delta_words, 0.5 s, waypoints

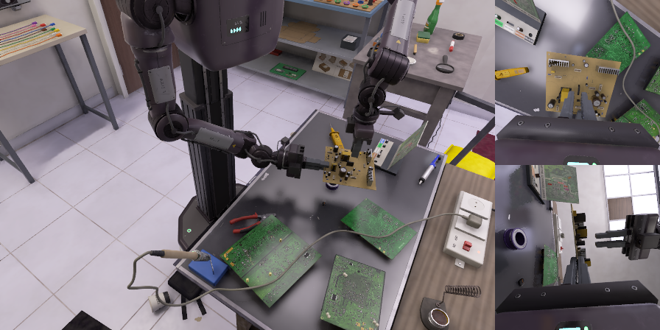R 251 713 730, 97 -2 -24, -2 -100 1, 2. L 333 649 731, 2 100 0, -18 0 -98, 13. Base. Camera 847, 0 70 72, 100 0 0

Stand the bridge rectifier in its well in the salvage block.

R up 1 away 1 tipright 1 close 2 L left 4 down 38 near 2 cw 1 B500500500
